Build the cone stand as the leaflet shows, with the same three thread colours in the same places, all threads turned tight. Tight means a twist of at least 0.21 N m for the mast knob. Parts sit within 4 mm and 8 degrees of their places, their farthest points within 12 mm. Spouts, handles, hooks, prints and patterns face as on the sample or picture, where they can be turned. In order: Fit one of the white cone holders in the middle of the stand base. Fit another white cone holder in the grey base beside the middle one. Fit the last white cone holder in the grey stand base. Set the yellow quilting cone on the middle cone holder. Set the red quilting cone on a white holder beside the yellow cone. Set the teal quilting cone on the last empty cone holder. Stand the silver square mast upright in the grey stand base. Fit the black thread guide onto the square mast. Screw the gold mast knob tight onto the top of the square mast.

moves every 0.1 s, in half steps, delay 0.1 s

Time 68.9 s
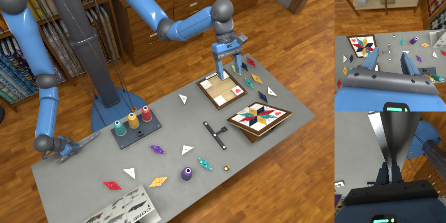C562 R379769338522595522427500569014e351707403 L559660376527581447406510467063e498665445

R584446489460456530500
R588450486457456526500
R588448482456456520500
R588446480456456514500
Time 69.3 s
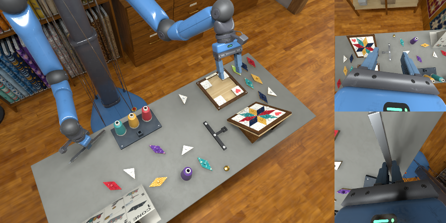C562 R398757335497600494409500541014e360708408 L560660376527581447406510467063e498665445

R590444480455456510500
R590444481455458508500
R594442489452458505500
R596444503452458501500
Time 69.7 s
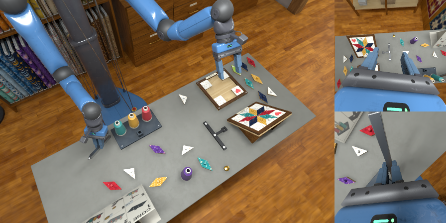C562 R418745331496591459400500509014e367708413 L559660376527581447406510467063e498665445

R595448520453458496500
R592452539457458493500
R584460558460462490500
R577466570463466487500
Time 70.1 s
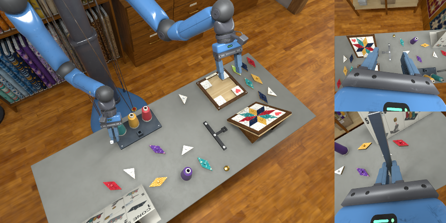C562 R441733339519569430404499474014e366711424 L560660376527581447406510467063e498665445

R571472578467468486500
R565482580470470488500
R560490575473472487500
R545504558480478489500
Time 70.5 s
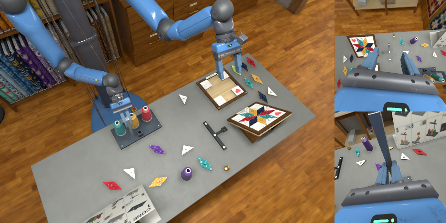C562 R455729354539550423411499454014e361713431 L559660376527581447406510467063e498665445

R528516536488486493500
R513514517
R504504505499498498500
hold
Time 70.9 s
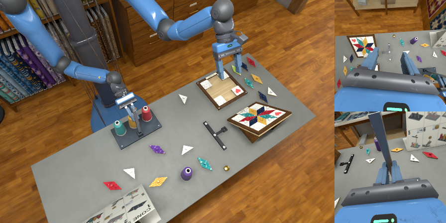C562 R460731361548542423415499447014e358714434 L559660376527581447406510467063e498665445

hold
hold
hold
R498496501
hold
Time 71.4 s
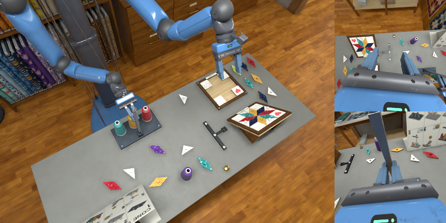C562 R460731361548542423415500447014e357714434 L559660376527581447406510467063e498665445

hold
hold
R498504501
R498510501
R498514501
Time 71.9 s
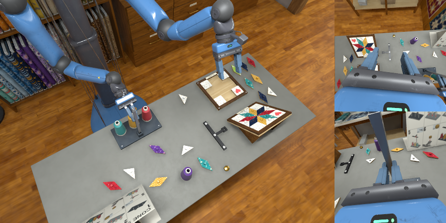C562 R460732360548542423415500447014e357714434 L559660376527581447406510467063e498665445

R498516501
R500518500
R500522500
R499522502
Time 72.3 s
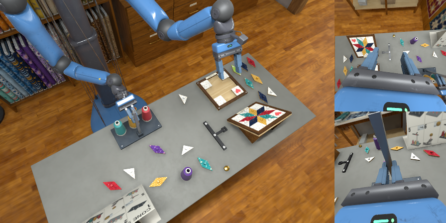C562 R460736360548542423415500447014e357714434 L559660376527581447406510467063e498665445

R499526502
R500532500
R499532498
R499530498
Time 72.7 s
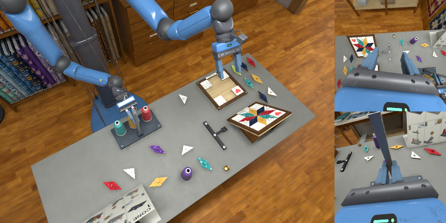C562 R460740361549541423415500447014e357714434 L559660376527581447406510467063e498665445

R499528498
R500524500
R498522501
R498524499
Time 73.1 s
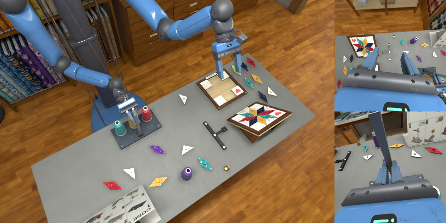C562 R460742361549541423415500447014e357714434 L559660376527581447406510467063e498665445

R499522498
R499512498
R499500498
R499498498
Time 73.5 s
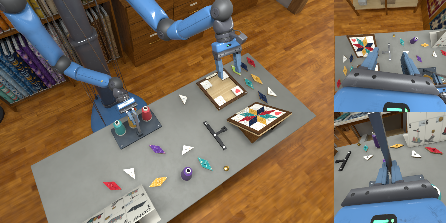C562 R460742361549541423415500447014e357714434 L559660376527581447406510467063e498666445

hold
hold
hold
R499498502500500500527
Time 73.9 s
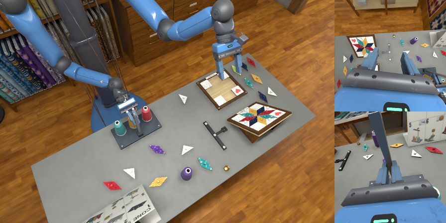C562 R460742360549542423415500447014e357714434 L559660376527581447406510467063e498665445

hold
hold
hold
hold
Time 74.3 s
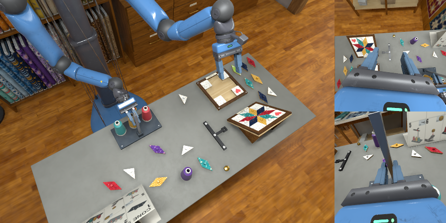C562 R460742360549542423415500447026e357714434 L559660376527581447406510467063e498665445

R498500501
R497498503
R487490520
R479478537502502499500
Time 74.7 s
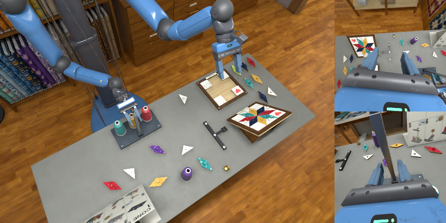C562 R459741362548542423415500447041e355714435 L559660376527581447406510467063e498665445

R485464544510516491500
R498456546521530480500
R514456538528542474500
R526464526533548470500
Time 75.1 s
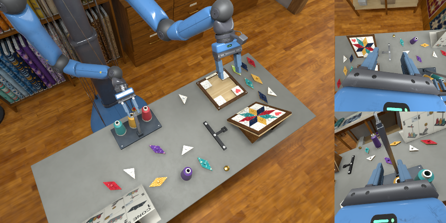C562 R457734371541546421409514461041e355714436 L559660376527581447406510467063e498665445

R529476517534550466500
R527488509536550465500
R524496504536550465500
R521500502534550466500
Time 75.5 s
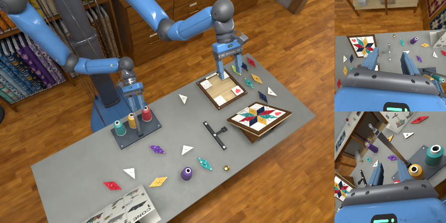C562 R463729374524558423410543504041e370711434 L560660376527581447406510467063e498665445

R519500503532552466500
R519500501531554469500
R518500499531554471500
R518498497529556471500
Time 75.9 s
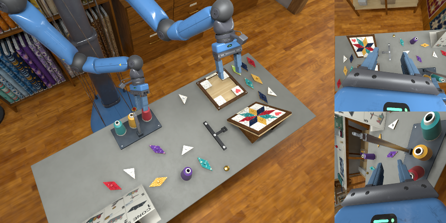C562 R468730374511572431434557549041e383706431 L559660376527581447406510467063e498665445

R518496497527558472500
R516494498526558472500
R514492496524560475500
R513490494525562477500
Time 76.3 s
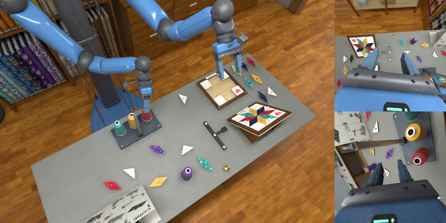C562 R472729374498585447482552583041e398697425 L559660376527581447406510467063e498665445

R513486494523562477500
R513486494521562478500
R512486492521562480500
R512486492521562480500
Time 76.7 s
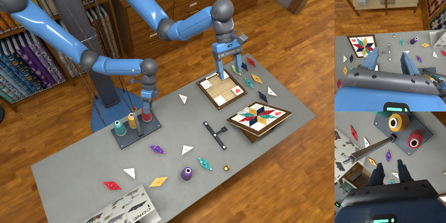C562 R475726372492593464532536588041e406689418 L559660376527581447406510467063e498666445

R512486492519564480500
R514486492519564480500
R516484489519564480500
R515486488519564480500
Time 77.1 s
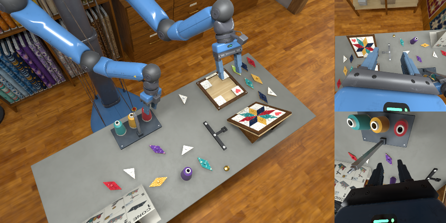C562 R478723370493598480570519569041e409683413 L559660376527581447406510467063e498665445

R515486488520564482500
R517486487522564482500
R519486485522564483500
R518486483523564485500
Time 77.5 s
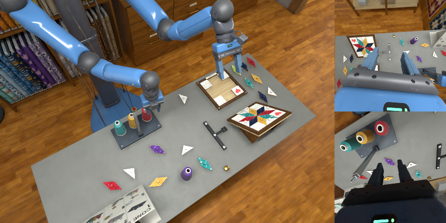C562 R481720367501600498596499528041e411678406 L559660376527581447406510467063e498665445

R518484483525564485500
R518484483525562485500
R520482482525562485500
R519480480527562486500
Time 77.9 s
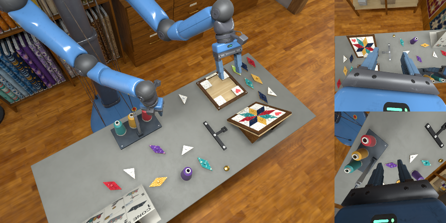C562 R486717363517597514595487473041e410673397 L559660376527581447406510467063e498665445

R519480478532560487500
R518478476532560487500
R518478474532558489500
R518478474532554489500
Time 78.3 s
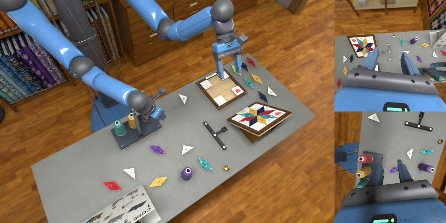C562 R491712357535590525572491431041e407671391 L559660376527581447406510467063e498665445

R513480478526542491500
R508484483519530495500
R504490493510516497500
hold
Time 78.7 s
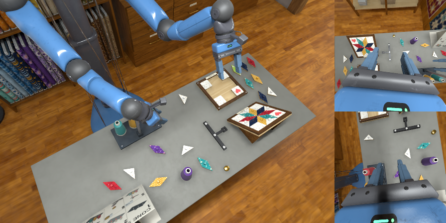C562 R493709354546584528553500415041e405670388 L559660376527581447406510467063e498665445

hold
R500500500
hold
hold
B502505500
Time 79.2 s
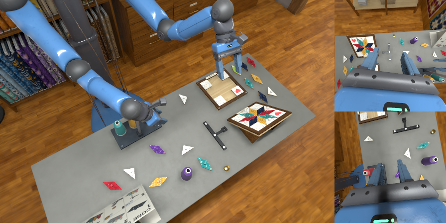C562 R493709354546584528553500415041e405670388 L559660376527581447406510467063e498665445

B506514500
B511524500
B516533500
R514504505501500502500 B519542500
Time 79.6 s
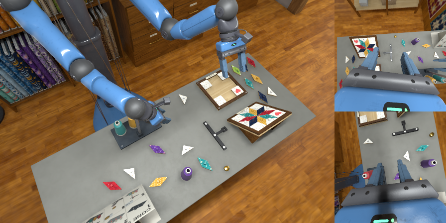C562 R501708355547584528553499415041e415670389 L568659377527581447406510467063e508666447

B522549500
B524553500
R502500501 B526556500
B526558500
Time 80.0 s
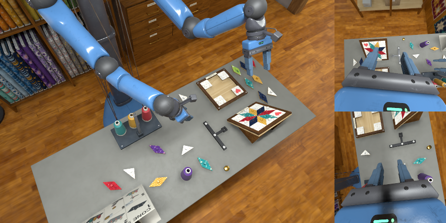C562 R525709359546584529553500415041e434670392 L592660381527581447406509467063e526666450

B527559500
B526558500
R500500500 B525555501
B523551501
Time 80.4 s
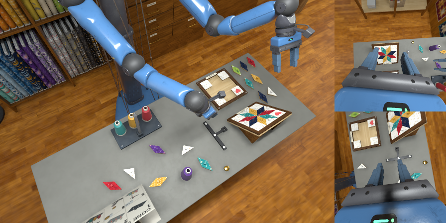C562 R557709363546584529553500415041e469670398 L623660386527581447406509467063e561665455

B521545500
B517538500
B513529500
B509520500
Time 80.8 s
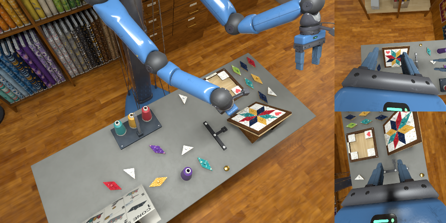C562 R575709366545584529553500415041e485670400 L642661389526581447406509467063e577665457

B505510500
hold
hold
hold
